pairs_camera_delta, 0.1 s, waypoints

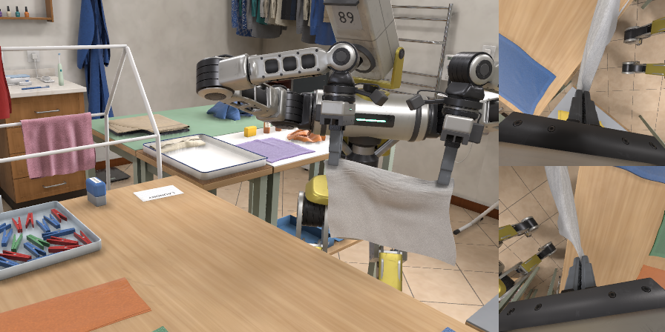R 178 -13 988, -6 99 14, -40 10 -91, 2. L 374 23 908, -16 97 19, 39 -11 91, 2. Base. Camera 549, 4 -95 -32

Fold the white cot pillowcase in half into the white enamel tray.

R: position x=-1 y=+1 z=-1 rotation rx=+0.1 ry=-0.1 rz=-0.1 grip=-1 | L: position x=+0 y=+1 z=+0 rotation rx=+0.0 ry=-0.1 rz=-0.2 grip=-1 | base forward=+0 left=+0 turn_left=+0.0
